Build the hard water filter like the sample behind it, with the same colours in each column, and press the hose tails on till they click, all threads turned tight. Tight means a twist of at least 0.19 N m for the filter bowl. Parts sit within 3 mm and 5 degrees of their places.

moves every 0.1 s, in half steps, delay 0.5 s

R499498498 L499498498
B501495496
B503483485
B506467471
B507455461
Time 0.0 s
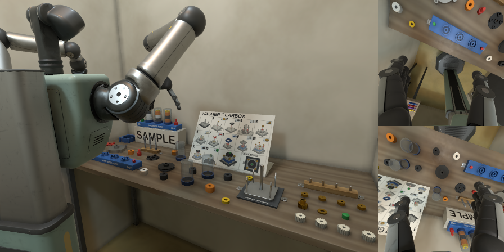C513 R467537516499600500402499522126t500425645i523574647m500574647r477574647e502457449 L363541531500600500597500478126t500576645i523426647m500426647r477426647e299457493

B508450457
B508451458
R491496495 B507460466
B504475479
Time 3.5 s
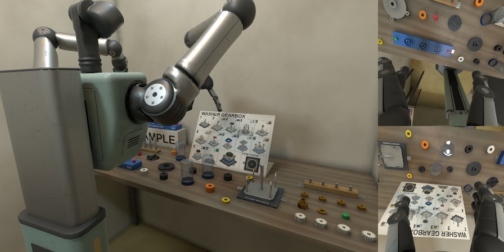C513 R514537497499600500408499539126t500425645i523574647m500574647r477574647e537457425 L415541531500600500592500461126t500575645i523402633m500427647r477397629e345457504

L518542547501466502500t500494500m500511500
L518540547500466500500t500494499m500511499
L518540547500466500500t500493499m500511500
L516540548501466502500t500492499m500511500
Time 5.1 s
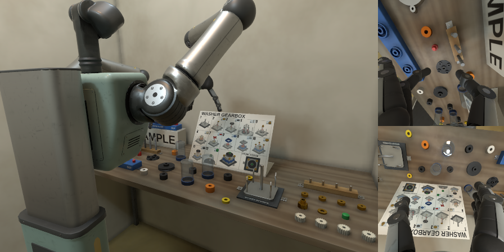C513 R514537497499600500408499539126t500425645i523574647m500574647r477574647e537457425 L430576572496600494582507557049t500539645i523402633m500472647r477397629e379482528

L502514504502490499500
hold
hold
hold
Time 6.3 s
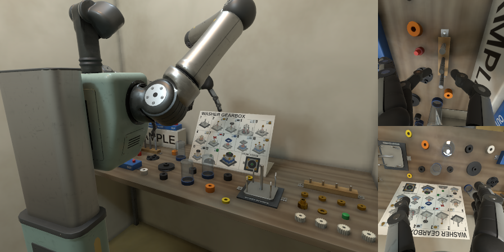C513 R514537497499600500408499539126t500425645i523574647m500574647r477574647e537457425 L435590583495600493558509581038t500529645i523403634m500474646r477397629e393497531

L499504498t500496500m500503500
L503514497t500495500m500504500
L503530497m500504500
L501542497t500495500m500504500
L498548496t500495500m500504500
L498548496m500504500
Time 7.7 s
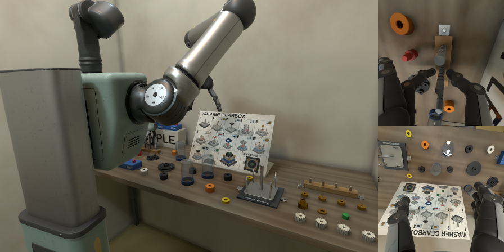C513 R514537497499600500408499539126t500425645i523574647m500574647r477574647e537457425 L436605582495600493558509581020t500519645i523403634m500482646r477397629e394507533

Lt500499499m500503499r500501501
L498484496t500496498i500497497m500508497r500504503
L498460496t500494497i500501501m500511495r500506505
L492442486t500493497i500504503r500506505
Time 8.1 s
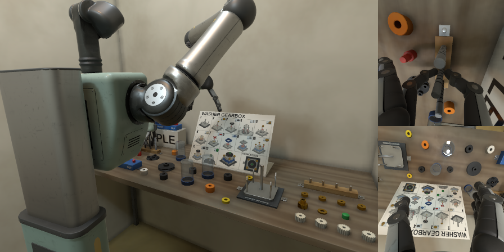C513 R514537497499600500408499539126t500425645i523574647m500574647r477574647e537457425 L436606582495600493558509581011t500515645i523403634m500487646r477397629e394508533

L482436468t500492497i500505504m500511495r500506505
L469452441i500505504r500506505
L456472416498498501500i500505503r500507505
L449486404t500492497i500503502m500511495r500507504
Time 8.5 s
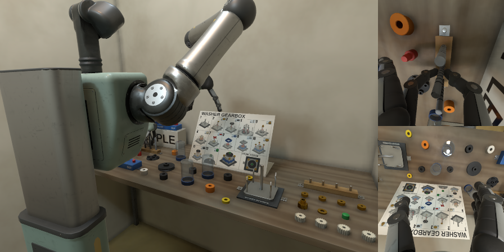C513 R514537497499600500408499539126t500425645i523574647m500574647r477574647e537457425 L436603582495600493558509581008t500514645i523403634m500488646r477400631e393507533

L447490401i500503502r500505503e411480494
L449494398i500504502r500506503e420486490
L448496396i500503502r500507504e424494489
L449498400e430500488
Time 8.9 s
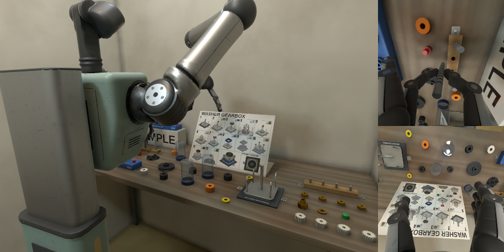C513 R514537497499600500408499539126t500425645i523574647m500574647r477574647e537457425 L431592573495600493558508581007t500514644i523408638m500489646r477406637e383497533

L451502399i500503501r500506503e438504487
L458514416i500501501e455510491
L470524439e472514496
L483522464i500502501r500502501
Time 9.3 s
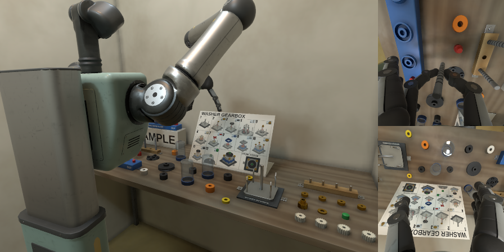C513 R514537497499600500408499539126t500425645i523574647m500574647r477574647e537457425 L420590552495600494557508582007t500514644i523413641m500489646r477414641e361493532

Li500498499
L498500496498500501500
Li500498499
Li500498499
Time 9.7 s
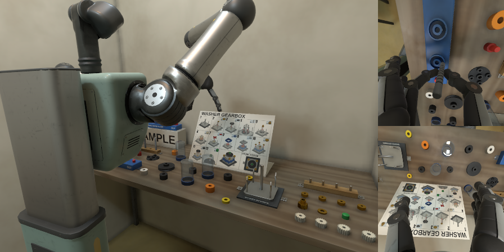C513 R514537497499600500408499539126t500425645i523574647m500574647r477574647e537457425 L410592533495600494557508582007t500514644i523415642m500489646r477421644e347493529

hold
hold
hold
hold
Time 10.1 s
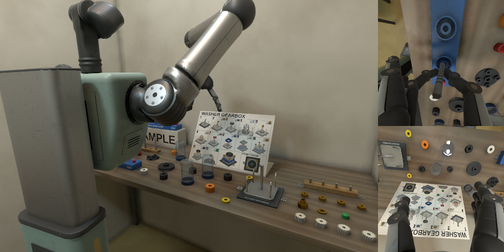C513 R514537497499600500408499539126t500425645i523574647m500574647r477574647e537457425 L408595530495600493557509581007t500514644i523412641m500489646r477422645e345495529

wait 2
L499500498
L500502500
L504504500
L506504500
L506504498
hold
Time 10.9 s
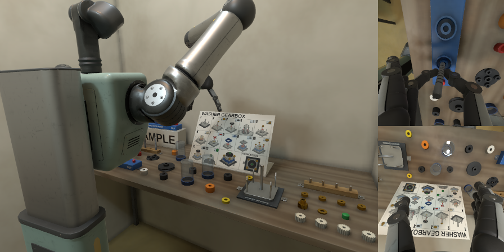C513 R514537497499600500408499539126t500425645i523574647m500574647r477574647e537457425 L408594530495600493557509581007t500514644i523412641m500489646r477422645e345495529

L500502496
L498504496
L499504498
L499504498
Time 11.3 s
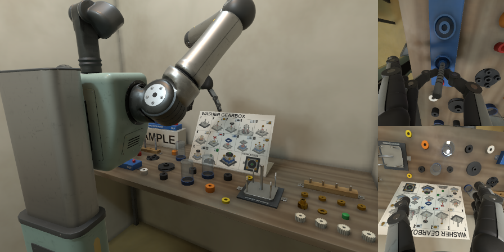C513 R514537497499600500408499539126t500425645i523574647m500574647r477574647e537457425 L409596530495600493557509581007t500514644i523412641m500489646r477422645e346495529

L499504498
L499504498
L499506498
hold
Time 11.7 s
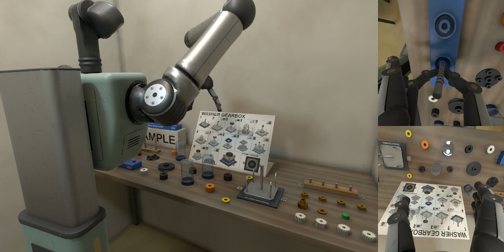C513 R514537497499600500408499539126t500425645i523574647m500574647r477574647e537457425 L410597530495600493557509581007t500514644i523412641m500489646r477422645e347496530

L499502498
hold
L499498498
hold
